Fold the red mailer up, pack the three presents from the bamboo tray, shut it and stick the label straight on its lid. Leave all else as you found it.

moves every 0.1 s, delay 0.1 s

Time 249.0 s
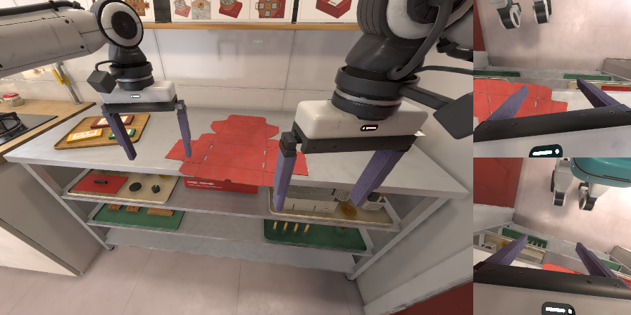C539 R532569296500600500400500493128e604512280 L449575337500600500400500492128e400519281 E496539

hold
R500497500 L500497500
R500490500e500491500 L500490500e500491500
R500482500e500482500 L500482500e500482500
R500478500e500478500 L500478500e500478500
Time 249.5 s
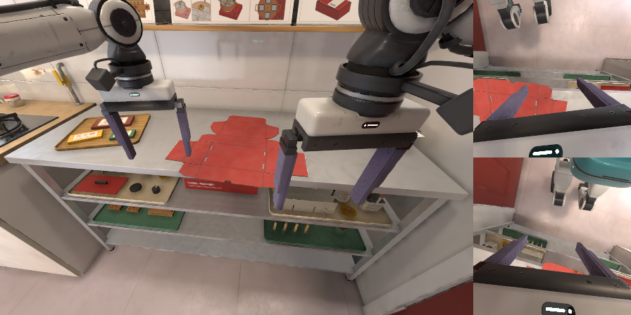C539 R532568296500600500400500493128e604513279 L449574337500600500400500492128e400520281 E496539

R500479500e500479500 L500478500e500479500
R500482500e500480500 L500482500e500480500
R500489499e500486500 L500489500e499486500
hold
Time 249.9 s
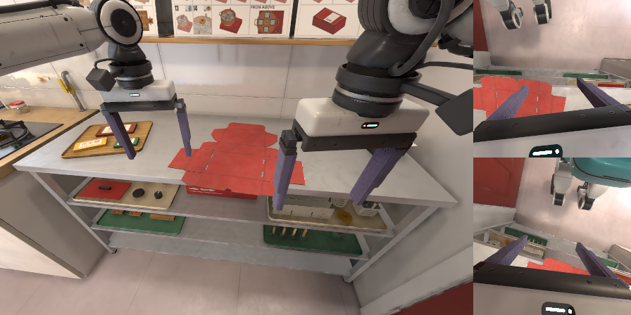C539 R531568296500600500400500493128e604513280 L449575337500600500400500492128e400519281 E496539

hold
hold
hold
hold
B500500502
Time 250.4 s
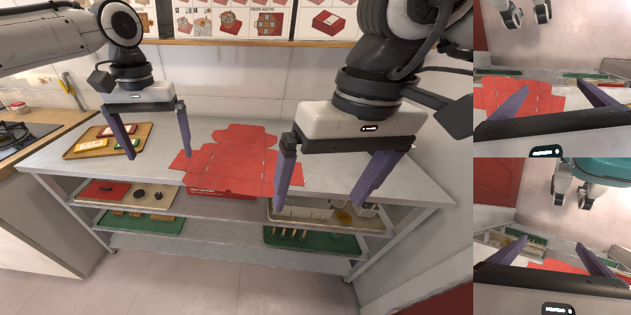C539 R532569296500600500400500493128e604512280 L449575337500600500400500492128e400518281 E496539

B500500511
B500500524
R499499501 L499500500 B500500537
B500500548
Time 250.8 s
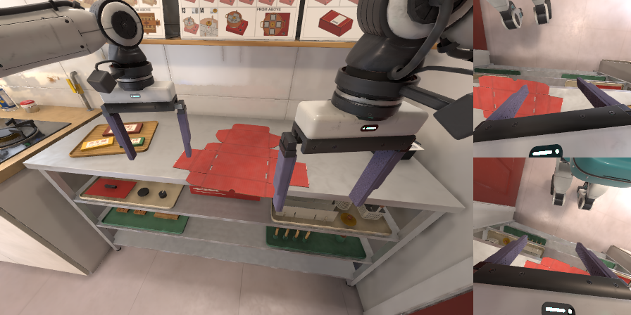C539 R531569296500600500400500493128e604512280 L449575337500600500400500492128e400518281 E496539

R499500500 L499500499 B500500557
L499500499 B500500564
B500500569
B500500572
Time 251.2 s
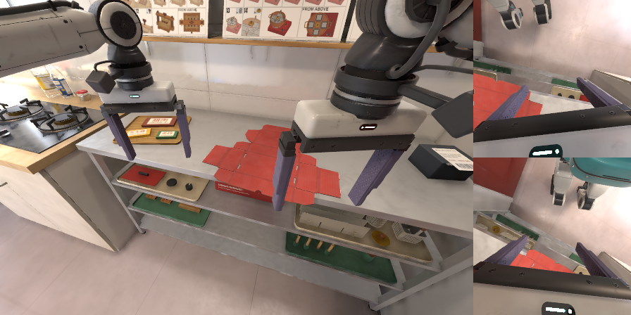C539 R531568296500600500400500493128e604512280 L448575337500600500400500492128e400518281 E496539

B500500573
L499500500 B500500571
B500500566
L500500500 B500500559
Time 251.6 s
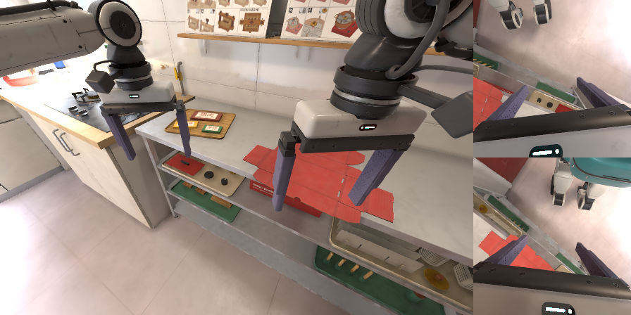C539 R531568296500600500400500493128e604512280 L448575337500600500400500492128e400519281 E496539

B500500550
L501500500 B500500540
B500500529
R501500500 L501500500 B500500516
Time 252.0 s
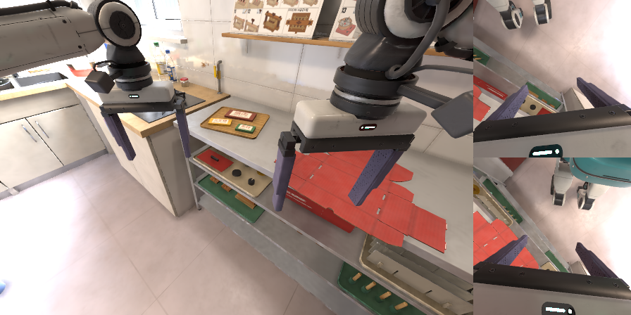C539 R531568296500600500400500493128e604512280 L448575337500600500400500492128e400519281 E496539

L502500501 B502500504
B511500499
B523500499
B535500500
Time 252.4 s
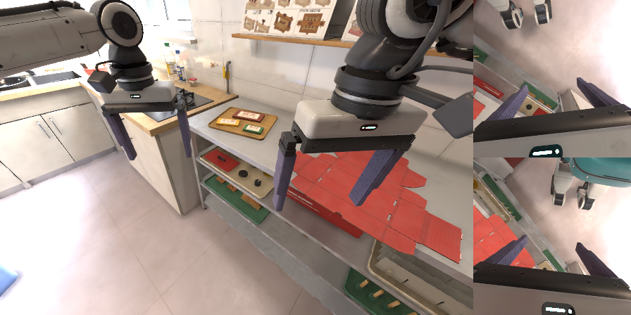C539 R531568296500600500400500493128e604512280 L449575338500600500400500492128e400519282 E496539

L499501501 B545500501
L500500500 B554500501
B559500500
B561500500
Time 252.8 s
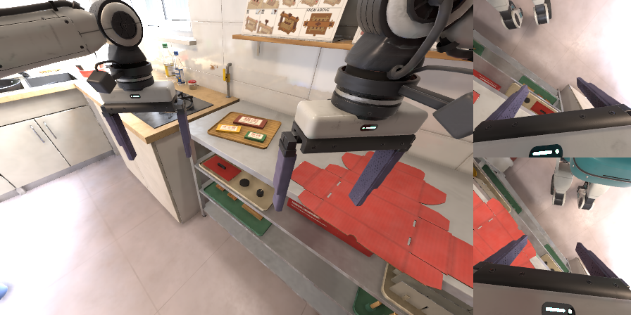C539 R531568296500600500400500493128e604512280 L449575337500600500400500492128e400519281 E496539

B561500500
B558500500
B552500500
B544500500
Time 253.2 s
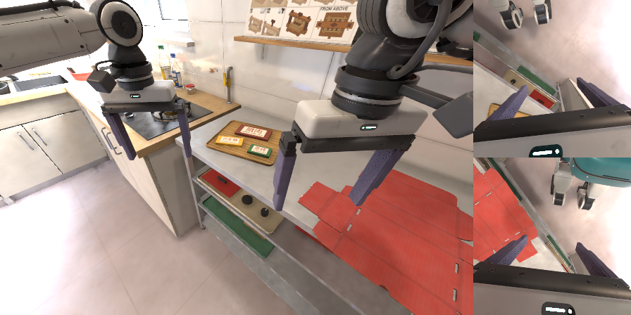C539 R531568296500600500400500493128e604512279 L449575337500600500400500492128e400518281 E496539

B535500500
B523500500
B511500500
B502500497
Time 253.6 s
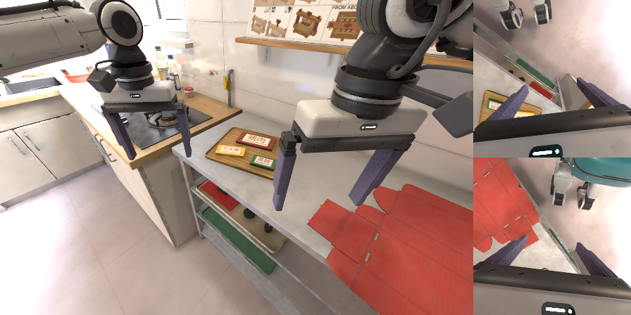C539 R531569296500600500400500493128e604512279 L449575337500600500400500492128e400518281 E496539

B501500489
B503500478
R501501501 B505500467
R501500500 L501500501 B507500458
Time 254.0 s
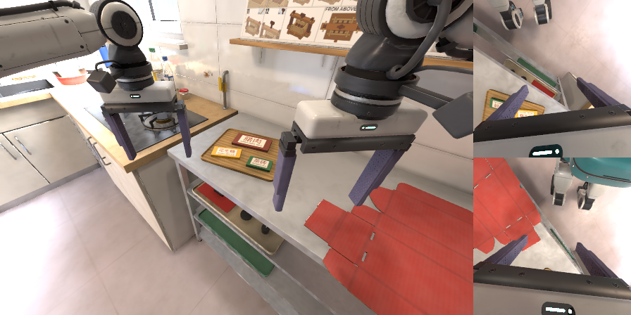C539 R531568296500600500400500493128e604512280 L449575337500600500400500492128e400519281 E496539

B509500450
R501500500 B510499442
L501501501 B511499436
B511499431
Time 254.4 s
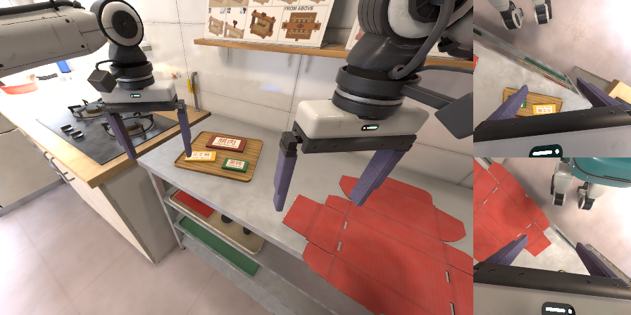C539 R532568296500600500400500493128e604512279 L449575337500600500400500492128e401518281 E496539

B511500426
B512500424
B512499423
B512499423
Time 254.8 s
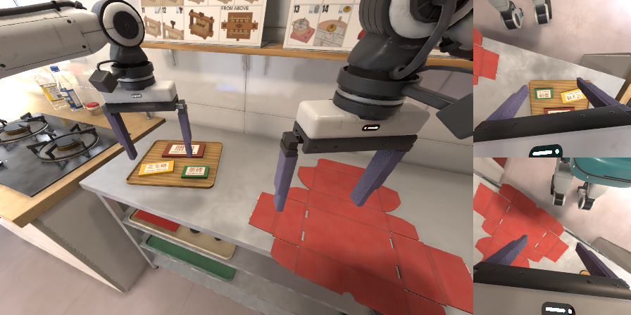C539 R532568296500600500400500493128e604512279 L449575338500600500400500492128e401519282 E496539

B512499425
B512499428
B511499433
B509499439
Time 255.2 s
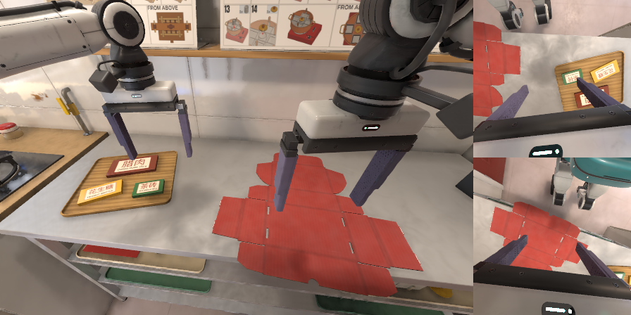C539 R532568296500600500400500493128e604512279 L449575338500600500400500492128e401519281 E496539

B508500446
B507500454
B506500463
L499500499 B505500472
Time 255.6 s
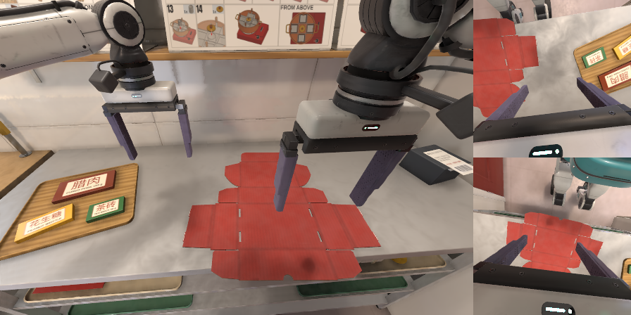C539 R532568296500600500400500493128e604512279 L449575338500600500400500492128e401519281 E496539

R499500500 B503500482
hold
L499499500
hold
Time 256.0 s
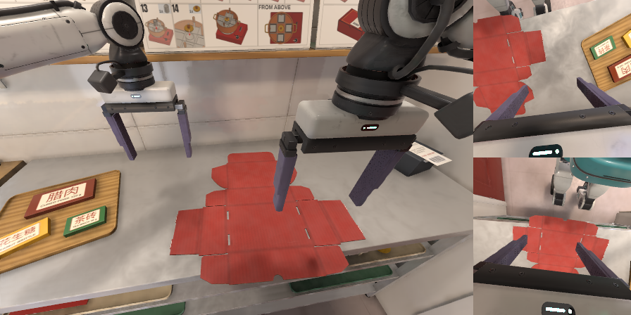C539 R532568296500600500400500493128e604512279 L449575337500600500400500492128e400519281 E496539

hold
hold
E506505
E526518
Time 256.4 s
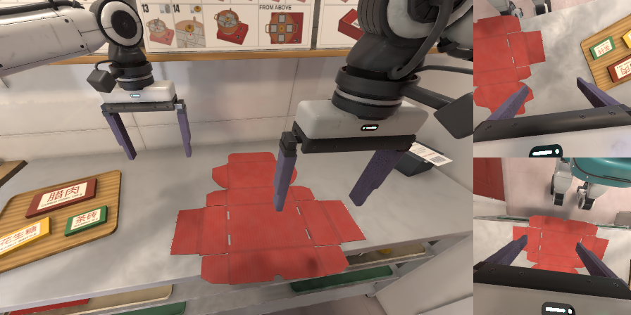C539 R532568296500600500400500493128e604512280 L449575337500600500400500493128e400518281 E496539

E550534
E563543
E553537
hold
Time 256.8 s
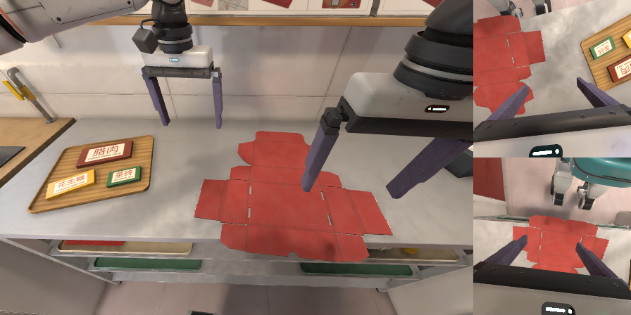C547 R545565288500600500401500513128e613509258 L472572346500600500401500513128e413515301 E507547

hold
hold
hold
hold
hold
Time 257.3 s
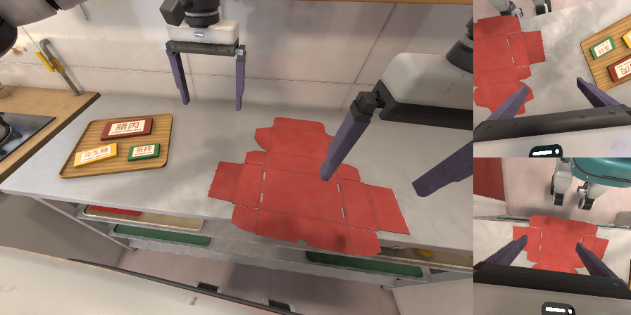C550 R549564285500600500402500520128e614508249 L481570348500600500402500520128e419514307 E512550

hold
R494509505497513505460 L510512495500500500460
R488518510494528509460 L521525490500500500460
R485524513492536512460 L529534488500500500460
R481526515491541514460e507515500 L532539486
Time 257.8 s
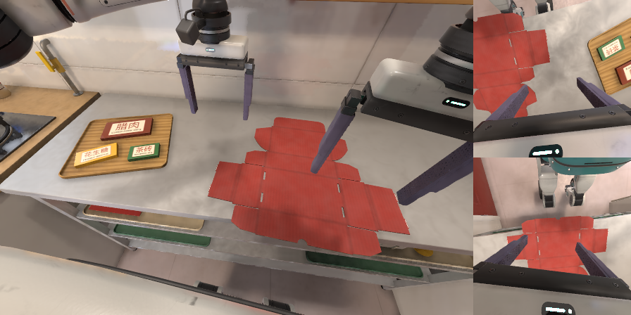C550 R546569288490599495412494547115e615510250 L487578345500600500402500520119e421516308 E512550

R480527517491543515460e508515497 L529544486500501500460
R481526519491543515466e510518495 L523546489500501500460
R481526519491543515500e511520493 L513541494500500499460
R482527519491543515500e510518492 L503533498500500499460
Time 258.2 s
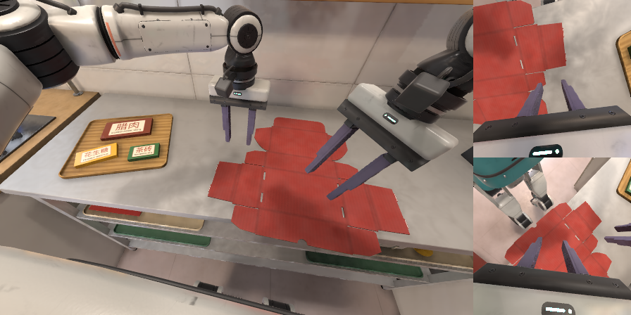C550 R537582296465593496462490592052e618518250 L499597339499600500402499521038e429524311 E512550

R483530518492540514500e509516492 L500519499500500499471
R486533516493535512500
R492535510496521507500
R497533504500507503500
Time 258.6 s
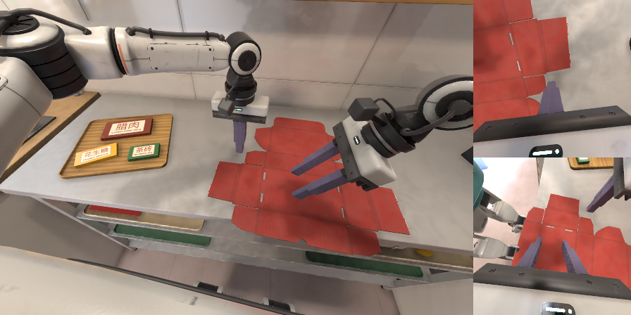C550 R531596303449585509519500598052e621525248 L499604339500600500402500521000e429529312 E512550

R499523501
R501511500
hold
R500500500
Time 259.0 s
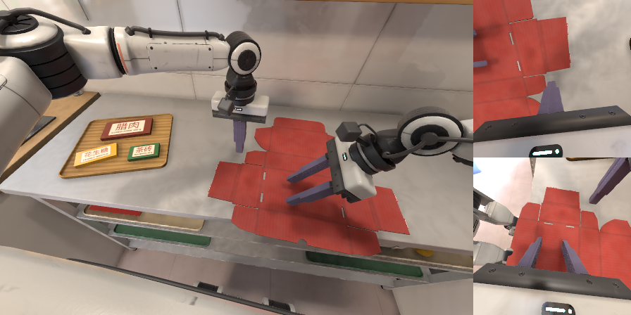C550 R530604304448585511521500598052e621530249 L499604339500600500402500521000e429529312 E512550

hold
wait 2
R500509499 L500505501
R500517499 L500509501
R500517500 L500507501
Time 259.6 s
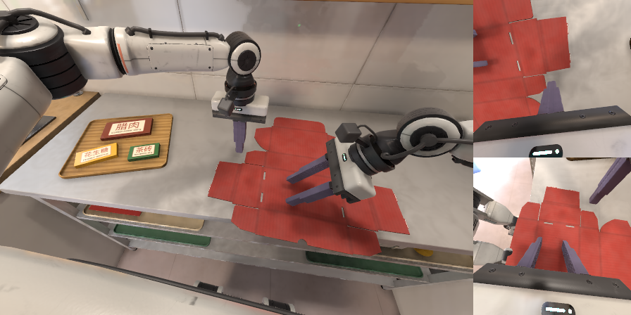C550 R530606304448585511521500598052e621530249 L499605339500600500402500521000e429529312 E512550

R500512500
R500511500
R500514500 L500501500
hold
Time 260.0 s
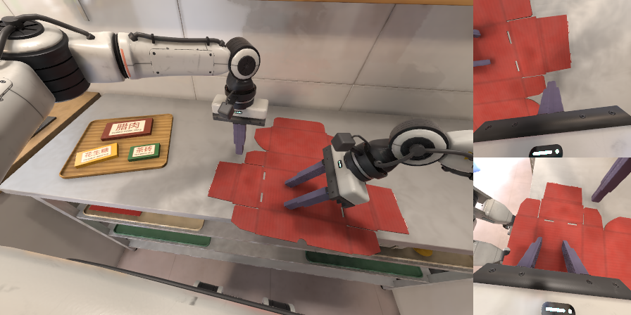C550 R530609304447584512521500598052e621533250 L499606340500600500402500521000e430530313 E512550

hold
hold
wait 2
L500501503
R500514500
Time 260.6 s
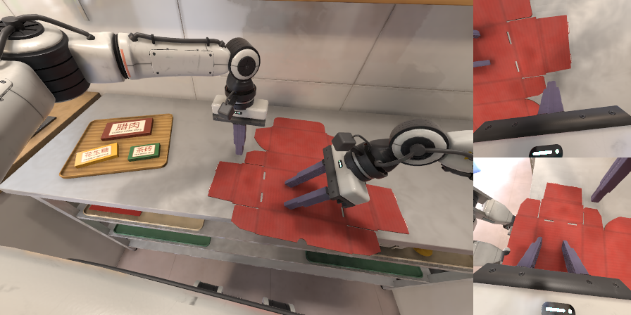C550 R530609304447584511521500598052e622533250 L499607340500600500402500521000e430530313 E512550

hold
hold
L502508501
L503515501
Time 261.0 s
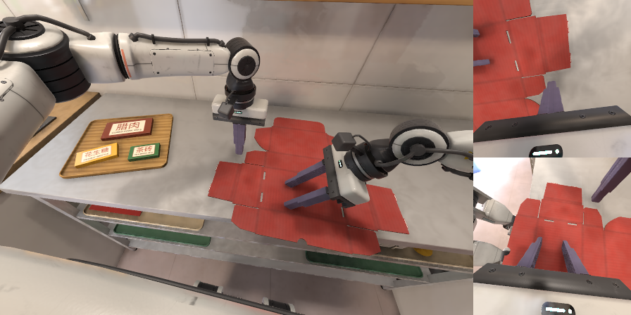C550 R530609304447584511521500598052e622533250 L499607340500600500402500521000e430530313 E512550

L503514500
L504508500
L505504500
L507503500
